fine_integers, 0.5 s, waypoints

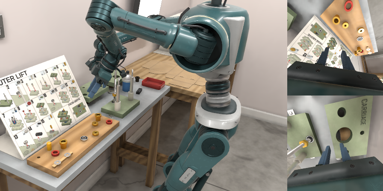R 544 -158 61, 0 0 -100, 99 -12 0, 30. L 471 116 147, 44 25 -86, -50 86 -1, 39. Base. Camera -30 1163 687, 23 -88 -43, -96 -28 7
54430,-15810,6147,-23481,-20842,53,2997,47052,11597,14737,-6845,25306,1767,3931,0,0,0

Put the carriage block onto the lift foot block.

54834,-13395,5498,-24070,-20185,-8,2997,48054,28234,8560,-6266,23234,2443,3931,-4,-1,0
